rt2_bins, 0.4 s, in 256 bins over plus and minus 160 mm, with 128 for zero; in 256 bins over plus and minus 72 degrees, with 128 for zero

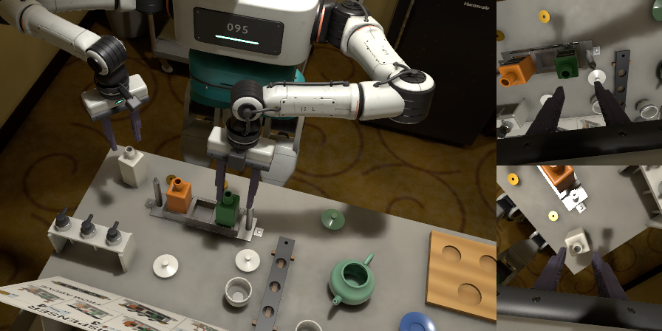R 362 -214 164, 0 -1 -100, 68 -74 1, 48. L 458 72 167, 20 -1 -98, 5 100 0, 56. Base. Camera 1049 179 1110, -58 -8 -81, -21 98 5

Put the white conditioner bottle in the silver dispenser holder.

0 128 130 128 128 129 129 159 146 209 134 128 139 127 133 128 128 128
